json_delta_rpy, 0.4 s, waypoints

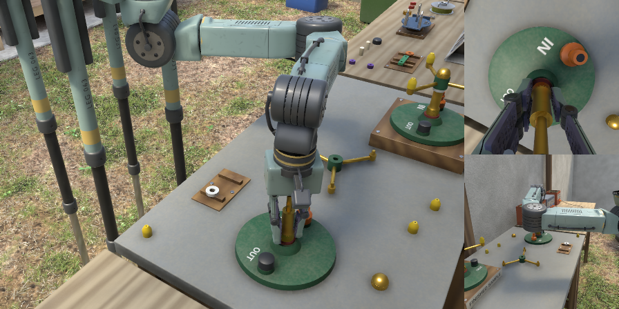R 704 -151 59, 0 0 -100, 73 68 0, 25. Base. Camera 993 -635 612, -53 62 -58, 76 65 0

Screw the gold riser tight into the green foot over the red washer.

{"arm": {"position": {"x": 0.8, "y": -0.4, "z": 0.1}, "rotation": {"roll": 0.0, "pitch": 0.0, "yaw": -2.5}, "grip": 0.34}, "base": {"forward": -0.2, "left": -0.4, "turn_left": 0.0}}
